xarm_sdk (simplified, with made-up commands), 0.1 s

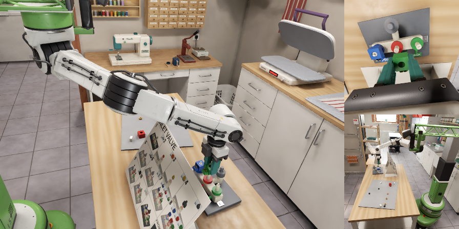R 833 -301 137, 0 0 -100, 17 -99 0, 31. Base. Camera 466 -865 769, 28 80 -53, 95 -29 7
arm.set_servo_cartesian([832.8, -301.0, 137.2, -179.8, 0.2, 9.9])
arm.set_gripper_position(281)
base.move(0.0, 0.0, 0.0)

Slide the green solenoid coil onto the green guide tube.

arm.set_servo_cartesian([847.5, -338.6, 131.7, -180.3, 0.0, 9.4])
arm.set_gripper_position(0)
base.move(0.0, -0.1, 0.0)
